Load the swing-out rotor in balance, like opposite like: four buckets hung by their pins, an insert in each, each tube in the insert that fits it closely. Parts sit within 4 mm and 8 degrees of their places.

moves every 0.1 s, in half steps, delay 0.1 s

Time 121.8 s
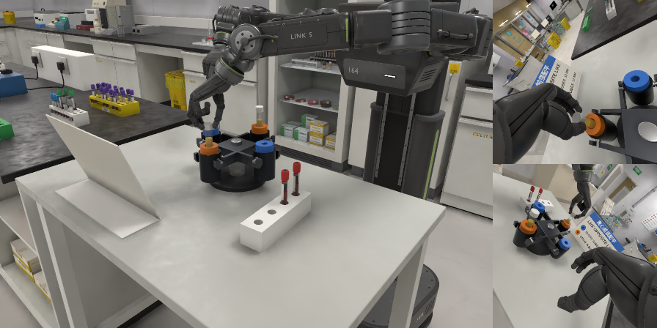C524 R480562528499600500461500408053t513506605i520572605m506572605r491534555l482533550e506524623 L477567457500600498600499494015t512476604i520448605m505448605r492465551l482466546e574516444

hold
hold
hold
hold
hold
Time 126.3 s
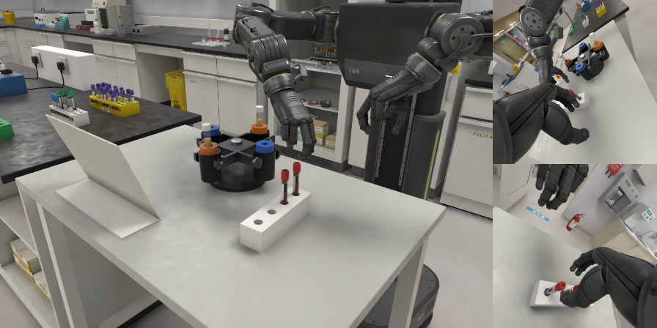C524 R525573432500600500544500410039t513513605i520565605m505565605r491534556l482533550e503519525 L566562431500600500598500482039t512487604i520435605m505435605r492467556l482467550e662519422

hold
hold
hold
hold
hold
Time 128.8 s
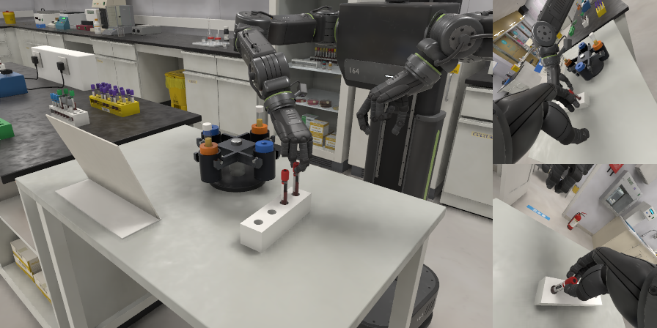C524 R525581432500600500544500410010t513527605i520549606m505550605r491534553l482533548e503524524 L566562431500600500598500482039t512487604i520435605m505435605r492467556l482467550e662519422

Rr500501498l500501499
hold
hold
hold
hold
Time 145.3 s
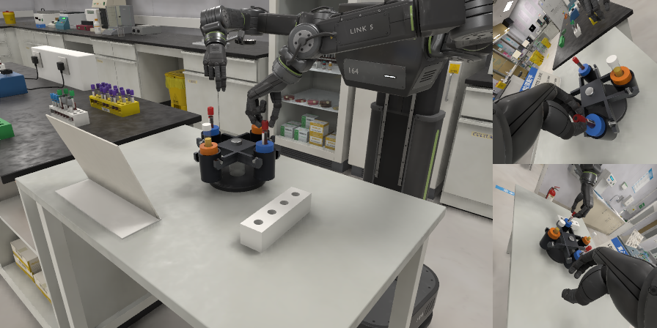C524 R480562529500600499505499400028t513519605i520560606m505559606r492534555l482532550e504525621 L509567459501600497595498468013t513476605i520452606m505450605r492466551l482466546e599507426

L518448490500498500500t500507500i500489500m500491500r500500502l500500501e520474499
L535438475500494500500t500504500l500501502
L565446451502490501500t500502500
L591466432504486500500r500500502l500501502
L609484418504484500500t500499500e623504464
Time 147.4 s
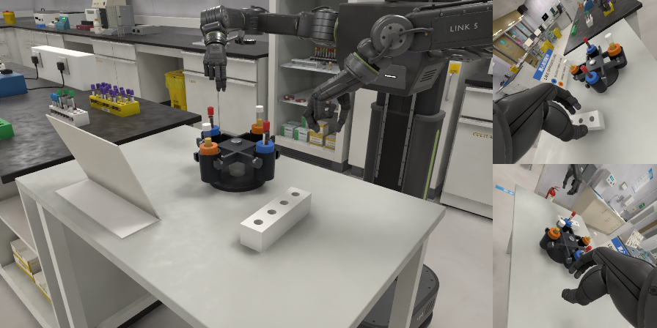C524 R480562529500600499505499400028t513519605i520560606m505559606r492534555l482532550e504525621 L540562435501600500598500482028t513481605i520440606m505441605r492466555l482467550e635509418

done
